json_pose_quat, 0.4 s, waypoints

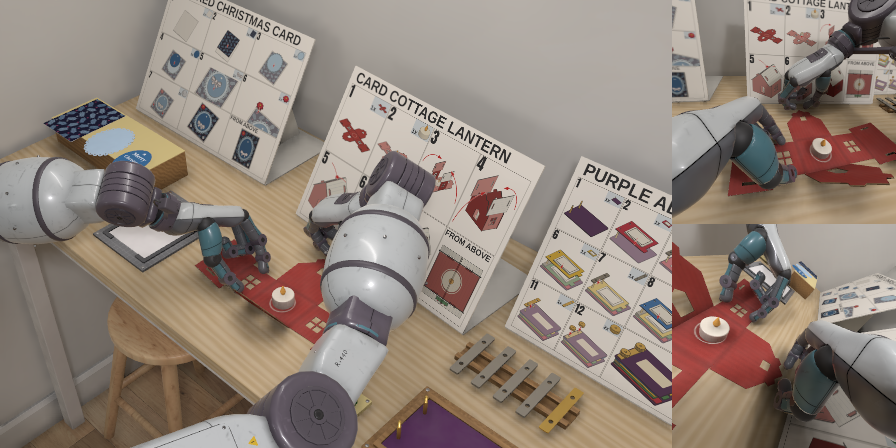R 927 42 7, 7 4 -100, -11 99 3, 8, tips 24 38 134, 26 79 135, 9 54 93. L 778 108 20, 8 -57 -82, -99 -14 0, 26, tips 22 -26 153, 22 -89 155, 9 -55 79. Base. Camera 150 -786 1006, 53 57 -63, 73 -68 0
{"right": {"position": [0.927, 0.042, 0.007], "rotation": [0.035, -0.052, 0.998, 0.017], "gripper": 0.008, "thumb": [0.024, 0.038, 0.134], "index": [0.026, 0.079, 0.135], "middle": [0.009, 0.054, 0.093]}, "left": {"position": [0.778, 0.108, 0.020], "rotation": [0.199, 0.721, -0.624, 0.228], "gripper": 0.026, "thumb": [0.022, -0.026, 0.153], "index": [0.022, -0.089, 0.155], "middle": [0.009, -0.055, 0.079]}, "base": [0.000, 0.000, 0.000]}

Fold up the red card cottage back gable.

{"right": {"position": [0.927, 0.042, 0.000], "rotation": [0.035, -0.052, 0.998, 0.010], "index": [0.026, 0.078, 0.135], "middle": [0.008, 0.054, 0.093]}, "left": {"position": [0.777, 0.107, 0.018], "rotation": [0.200, 0.721, -0.624, 0.227], "gripper": 0.010, "thumb": [0.022, -0.035, 0.152], "index": [0.023, -0.079, 0.153], "middle": [0.009, -0.054, 0.080]}}
